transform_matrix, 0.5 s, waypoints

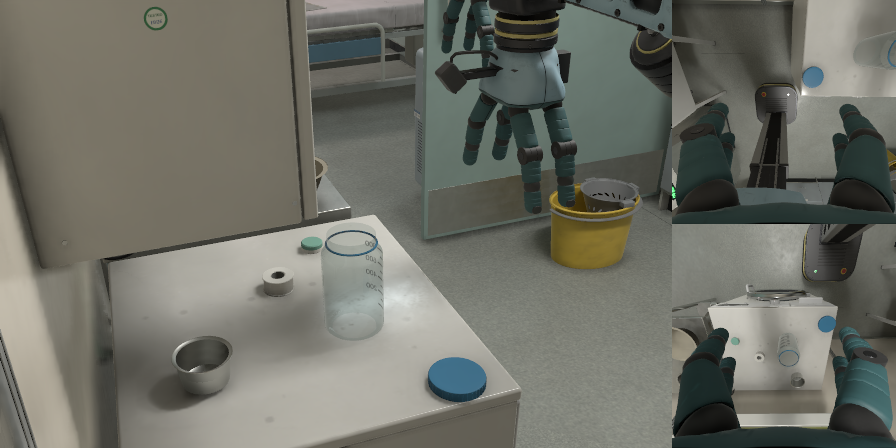R 282 -398 416, 0 0 -100, 0 100 0, 112, tips 19 -66 131, 19 66 131, -19 66 131, -19 -66 131. L 404 -79 373, 0 0 -100, 0 -100 0, 112, tips 19 66 131, 19 -66 131, -19 -66 131, -19 66 131. Camera 780 525 675, -25 -85 -46, -95 30 -4
right matrix: -1.000 0.000 -0.002 0.282 0.000 1.000 0.001 -0.398 0.002 0.001 -1.000 0.416; gripper: 0.112; thumb: 0.019 -0.066 0.131; index: 0.019 0.066 0.131; middle: -0.019 0.066 0.131; ring: -0.019 -0.066 0.131
left matrix: 1.000 0.000 -0.002 0.404 0.000 -1.000 0.003 -0.079 -0.002 -0.003 -1.000 0.373; gripper: 0.112; thumb: 0.019 0.066 0.131; index: 0.019 -0.066 0.131; middle: -0.019 -0.066 0.131; ring: -0.019 0.066 0.131

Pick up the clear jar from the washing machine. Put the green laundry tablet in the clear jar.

right matrix: -1.000 0.000 -0.001 0.282 0.000 1.000 0.000 -0.399 0.001 0.000 -1.000 0.285
left matrix: 1.000 0.001 -0.001 0.404 0.001 -1.000 0.002 -0.080 -0.001 -0.002 -1.000 0.242
